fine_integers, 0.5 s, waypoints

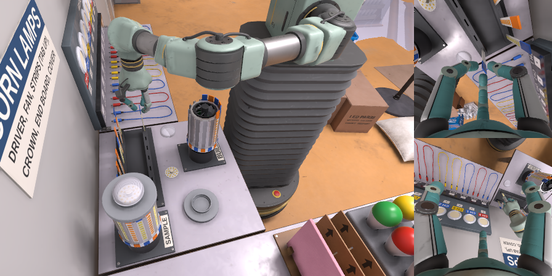R 521 -22 1239, 0 0 -100, 0 100 0, 142, tips 0 -82 147, 71 41 147, -71 41 147. L 577 203 908, 0 0 -100, 98 18 0, 20, tips 0 18 147, 15 -9 147, -16 -9 146. Base. Camera 450 822 1449, -11 -66 -75, -99 9 7
52127,-2179,123912,5,-31396,22,14210,0,-8181,14668,7069,4080,14674,-7069,4080,14674,57729,20326,90826,-20071,-24143,27,1961,0,1788,14651,1533,-907,14656,-1555,-852,14639,0,0,0

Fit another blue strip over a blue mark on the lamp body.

52164,-2202,123896,-7,-31401,-1,14210,0,-8180,14669,7067,4080,14675,-7068,4079,14675,57824,20342,90618,-20049,-24205,67,961,0,1288,14651,1133,-607,14656,-1155,-652,14639,7,8,0
